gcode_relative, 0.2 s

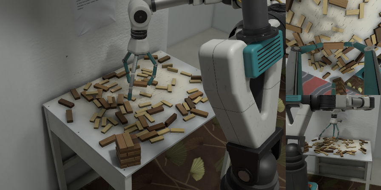R 583 -150 96, -3 6 -100, -100 -2 3, 139, tips 0 -44 200, 40 22 199, -119 69 177. Base. Camera -222 681 881, 55 -59 -59, -73 -69 1

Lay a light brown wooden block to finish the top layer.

G91 G1 X-34.1 Y29.2 Z6.1 A0.1 B0.0 C16.7 S123.8
